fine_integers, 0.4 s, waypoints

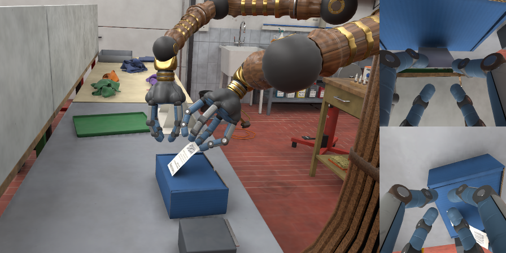R 696 -91 150, -2 21 -98, -59 79 18, 30, tips 0 -25 179, 25 0 178, 0 25 179, -25 0 179. L 619 33 187, 65 26 -72, -70 56 -43, 48, tips 0 34 178, 45 0 179, 0 -33 178, -33 0 178. Base. Camera 782 987 558, -14 -93 -33, -99 13 6
69585,-9085,14997,-9559,29293,3228,3003,0,-2456,17888,2456,7,17847,-6,2507,17898,-2506,0,17889,61863,3303,18738,-11928,20567,-1429,4775,0,3399,17824,4482,-21,17855,-4,-3336,17800,-3312,-9,17813,0,0,0

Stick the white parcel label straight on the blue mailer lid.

69065,-4463,14292,-11212,29102,2117,3088,0,-2478,17963,2512,7,17764,-5,2607,17762,-2471,0,17974,59213,2945,15583,-11449,19435,-1973,4765,0,3343,17730,4485,-21,17849,-2,-3307,17806,-3272,-9,17795,-24,62,-2
